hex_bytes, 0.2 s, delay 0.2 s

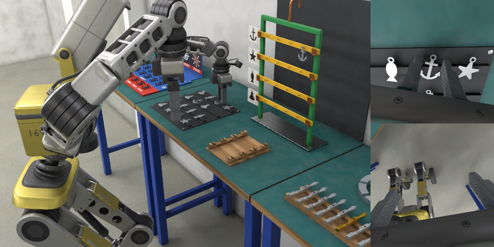R -45 411 889, 0 100 0, 4 0 -100, 110. L 113 723 1593, 0 100 0, 29 0 -96, 30. Base. Camera 1530, -2 46 89, 100 5 0

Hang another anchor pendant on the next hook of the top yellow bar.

8008008008008008000008007FF7FB7E97EF801E1E800800800
